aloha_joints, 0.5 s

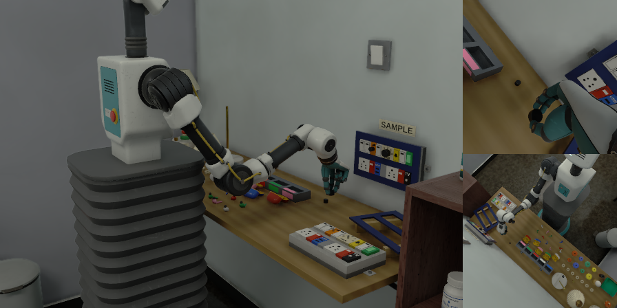R joints 28 5 86 17 -79 -19, 580 -228 92, 0 0 -100, 94 34 0, 20, tips 16 29 124, 24 63 126, 6 63 125, -10 42 56, -22 41 51. Torso joints 437. Base. Camera -588 -1439 682, 51 81 -27, 84 -54 -1
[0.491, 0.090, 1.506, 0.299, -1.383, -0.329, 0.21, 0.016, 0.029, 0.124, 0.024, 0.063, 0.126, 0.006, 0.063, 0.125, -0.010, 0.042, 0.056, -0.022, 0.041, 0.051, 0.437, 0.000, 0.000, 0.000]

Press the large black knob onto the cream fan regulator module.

[0.293, 0.464, 1.703, 0.700, -1.367, -0.337, 0.06, 0.017, 0.043, 0.120, 0.023, 0.057, 0.123, 0.006, 0.057, 0.122, -0.011, 0.042, 0.056, -0.021, 0.041, 0.052, 0.437, 0.000, 0.000, 0.000]
